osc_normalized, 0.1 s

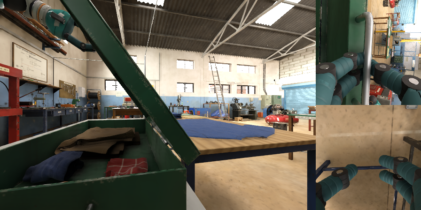R 242 -480 39, 1 0 -100, 0 100 0, 29, tips 0 -23 145, 12 22 147, -12 23 146. L 655 116 435, 31 -88 -35, 0 -37 93, 0, tips 0 3 142, 12 -3 144, -12 0 145. Base. Head -12 0. Camera 181 -19 203, 98 -21 0, -21 -98 0

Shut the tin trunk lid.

[0.000, 0.000, 0.000, 0.000, 0.000, 0.000, 0.55, 0.000, 0.000, 0.000, 0.000, 0.000, 0.000, 0.000, 0.000, 0.000, -0.002, 0.018, -0.012, 0.000, 0.000, 0.000, 1.00, 0.000, 0.000, 0.000, 0.000, 0.000, 0.000, 0.000, 0.000, 0.000, 0.000, 0.000, 0.000, 0.000, 0.000]
